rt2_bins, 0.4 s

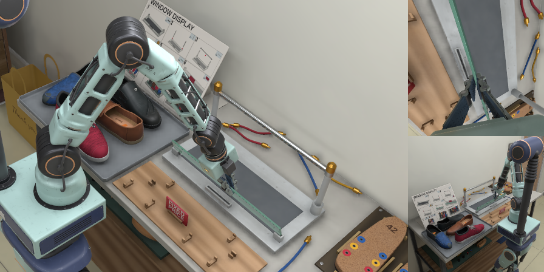R 452 -244 88, 35 -14 -93, 94 1 35, 5. Base. Camera -500 -941 1380, 55 48 -68, 72 -69 10

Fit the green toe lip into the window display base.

0 130 128 126 130 146 128 255 128 128 128
